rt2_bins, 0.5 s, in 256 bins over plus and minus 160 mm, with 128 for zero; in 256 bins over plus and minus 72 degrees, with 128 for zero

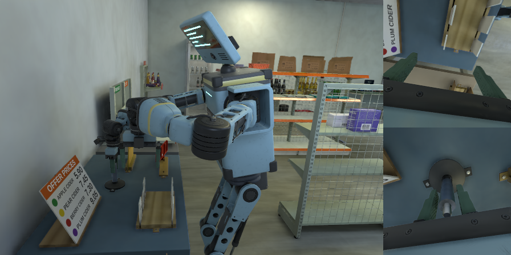R 562 -2 91, 1 0 -100, -7 -100 0, 36. L 401 306 250, -1 0 -100, -100 2 1, 110. Base. Camera 313 1137 619, -11 -96 -26, -99 10 4

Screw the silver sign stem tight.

0 128 128 128 128 129 151 171 128 128 128 128 128 128 0 128 128 128
